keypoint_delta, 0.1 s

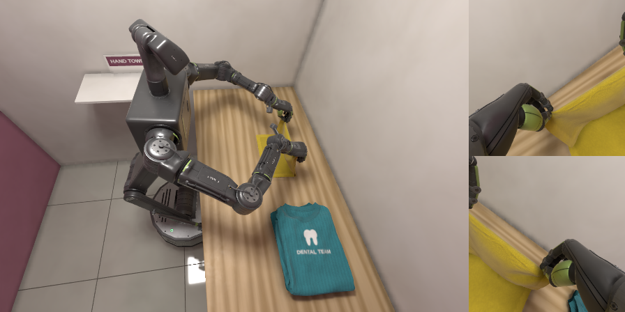R 365 863 612, 23 97 10, 95 -24 20, 0, tips 15 50 120, 22 52 124, 3 57 126, -12 49 122, -27 51 110. L 338 854 836, 26 97 -4, -97 25 -6, 0, tips 14 -47 121, 22 -58 126, 2 -55 125, -12 -50 121, -28 -52 109. Base. Camera 1020, 6 82 57, 100 -7 0

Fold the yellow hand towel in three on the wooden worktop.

R498500499501501502501500502t506528481i497480490m502485493r500500500 L498500500500501500500501500t506469480i498524488m502511495r500499500l500500500 B500500500
